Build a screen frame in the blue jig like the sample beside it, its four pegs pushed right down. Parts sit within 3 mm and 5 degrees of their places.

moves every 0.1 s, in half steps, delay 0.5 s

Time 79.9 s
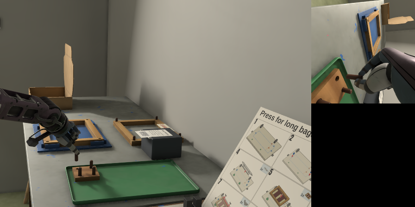C513 R442601529556580523463500593000t513531604i513549605m505537558r492533552l482533547e392544447

R436500592502464502500e547506565
R436502590502464502500e546512569
R438504589502466502500e543514574
R439508587502466502500t500507498m500501499r499501499l500501499e540518581
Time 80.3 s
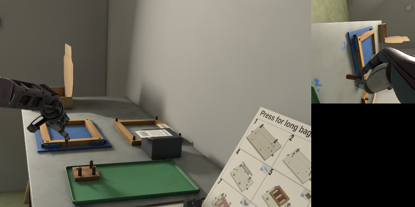C513 R431597545549580535443499582000t513531604i513549605m506537555r492533550l482533545e399542454

R451520571502472502500e530524568
R470532541502484502500
R487534516502494500500
Rr500501499
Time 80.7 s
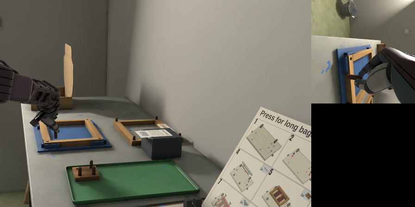C513 R418597564538580547425497566000t513531604i513549605m506537553r492534548l482534544e409543467

hold
R498500502
hold
hold
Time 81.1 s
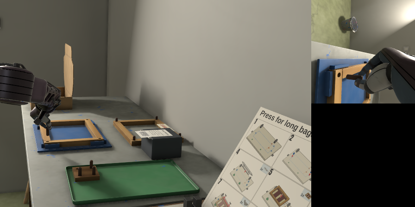C513 R409601578527580554414495551000t513531604i513549605m506538552r491535547l482535543e415547481

hold
R500504500496500501500
R500508502494500501500
R500514502
R500516502
R498512500
